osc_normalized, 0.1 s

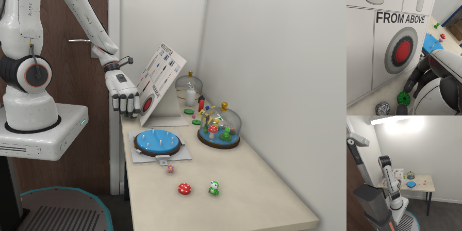R 343 189 778, 1 0 -100, 68 -73 1, 13, tips 24 41 155, 25 90 156, 9 61 105, -14 57 94, -31 55 85. Base. Camera 520 -749 1233, 2 91 -42, 100 3 9

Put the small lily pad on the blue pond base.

[0.000, 0.000, 0.000, 0.000, 0.000, 0.000, 0.85, 0.006, 0.008, -0.005, 0.008, -0.009, -0.006, 0.000, 0.000, -0.013, 0.000, -0.001, -0.015, 0.002, 0.005, -0.009, 0.000, 0.000, 0.000]
